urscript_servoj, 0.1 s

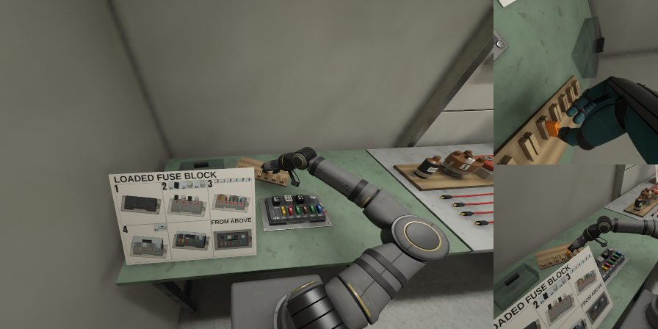R joints 74 69 98 107 -65 44 -49, 548 -3 87, 49 -16 -85, 32 95 1, 16, tips 12 25 104, 17 53 105, 3 53 105. Torso joints 476. Base. Camera 24 151 596, 75 -7 -66, -9 -100 0
servoj([1.2991, 1.2073, 1.7088, 1.8640, -1.1289, 0.7687, -0.8608])
rq_move(204)
set_thumb([0.012, 0.025, 0.104])
set_index([0.017, 0.053, 0.105])
set_middle([0.003, 0.053, 0.105])
set_torso([0.476])
set_base([0.000, 0.000, 0.0000])

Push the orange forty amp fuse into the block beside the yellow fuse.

servoj([1.1602, 1.1866, 1.6115, 1.7331, -1.1989, 0.7225, -0.7843])
rq_move(203)
set_thumb([0.013, 0.024, 0.104])
set_index([0.017, 0.054, 0.105])
set_base([0.000, 0.000, -0.0001])
